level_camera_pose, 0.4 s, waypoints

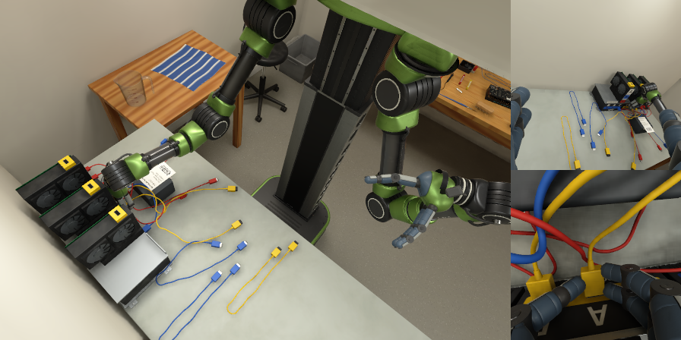R -399 1022 507, 0 99 -13, 74 -9 -67, 15, tips 0 -19 143, 12 13 145, -12 14 146. L 330 588 300, -91 29 -30, -39 -34 86, 126, tips 0 75 145, 12 -74 147, -12 -74 147. Base. Camera 1934, 6 83 55, 100 -7 0
R400756377500599487574491433015t500500500i500500500m500500500 L583647325409529470461466586126t500500500i500500500m500500500 B500500500

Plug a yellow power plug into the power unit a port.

R400756377499599486575491434022t500497500i500503500m500503500
